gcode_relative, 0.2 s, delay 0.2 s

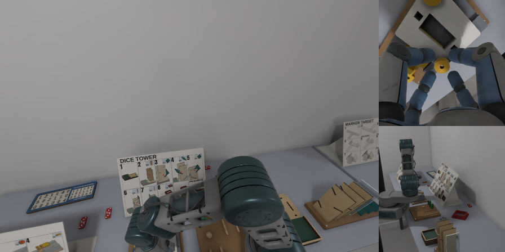R 132 348 89, 0 0 -100, -91 -42 0, 36, tips 0 -28 157, 28 0 157, 0 27 157, -27 0 157. Base. Camera 24 188 778, 78 23 -58, 29 -96 0

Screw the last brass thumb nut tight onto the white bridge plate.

G91 G1 X-0.1 Y0.1 Z-1.0 A-0.1 B0.0 C16.5 S36.1
